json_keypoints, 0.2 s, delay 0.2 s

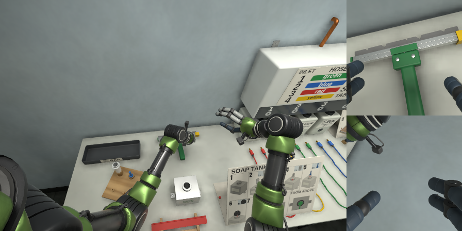R 619 -68 1160, 44 86 -25, -8 32 94, 60, tips 0 -39 145, 12 38 147, -12 38 147. L 656 110 905, 50 27 -82, 14 -96 -23, 100, tips 0 59 146, 12 -58 147, -12 -58 147. Base. Camera 112 19 1689, 66 17 -73, 24 -97 0
{"right": {"points": [565.9, -170.9, 1190.9, 621.7, -80.2, 1122.8, 615.6, -54.9, 1198.0], "thumb": [0.0, -38.8, 145.1], "index": [11.5, 37.9, 146.9], "middle": [-11.5, 37.9, 146.9]}, "left": {"points": [595.9, 77.0, 1004.0, 664.3, 51.8, 891.3, 647.1, 167.3, 919.0], "thumb": [0.0, 59.4, 145.6], "index": [11.5, -57.7, 146.8], "middle": [-11.5, -57.7, 146.8]}, "base": [0.0, 0.0, 0.000]}

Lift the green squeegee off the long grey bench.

{"right": {"points": [586.2, -166.1, 1202.1, 628.9, -74.8, 1125.8, 605.1, -41.3, 1194.2], "thumb": [0.0, -39.1, 145.1], "index": [11.5, 38.2, 147.3], "middle": [-11.5, 38.2, 147.3]}, "left": {"points": [620.9, 89.9, 1003.4, 691.4, 56.1, 894.4, 647.4, 167.8, 897.4], "thumb": [0.0, 59.5, 145.1], "index": [11.5, -58.0, 146.8], "middle": [-11.5, -58.0, 146.8]}}
